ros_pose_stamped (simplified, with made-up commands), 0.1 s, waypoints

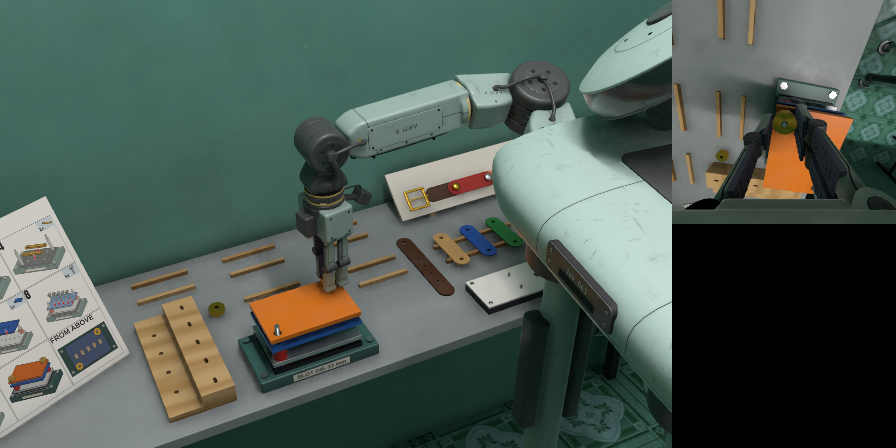R 542 298 899, 0 1 -100, -95 -30 0, 27. Base. Camera -557 571 1774, 80 -21 -57, -29 -96 -5
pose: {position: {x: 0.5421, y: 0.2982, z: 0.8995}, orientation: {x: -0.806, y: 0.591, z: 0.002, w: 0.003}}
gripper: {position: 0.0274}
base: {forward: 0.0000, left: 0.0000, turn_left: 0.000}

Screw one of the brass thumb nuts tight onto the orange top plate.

pose: {position: {x: 0.5414, y: 0.2976, z: 0.8995}, orientation: {x: -0.809, y: 0.588, z: 0.002, w: 0.001}}
gripper: {position: 0.0225}
base: {forward: -0.0004, left: -0.0002, turn_left: 0.000}
